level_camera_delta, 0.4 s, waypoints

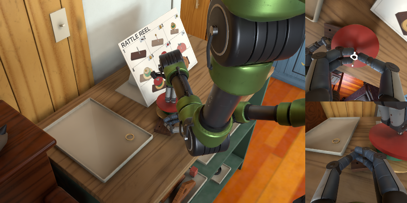R 62 890 869, -85 37 37, 40 0 92, 0, tips 0 -3 145, 12 5 147, -12 5 146. L 80 843 963, 0 100 0, 16 0 99, 6, tips 0 11 130, 12 -11 130, -12 -12 130. Base. Camera 941, 0 67 75, 100 0 0

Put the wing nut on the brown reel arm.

R500500500t500501499i500498500m500498500 L499501497500500500494t500496498i500502499m500504498 B500500500
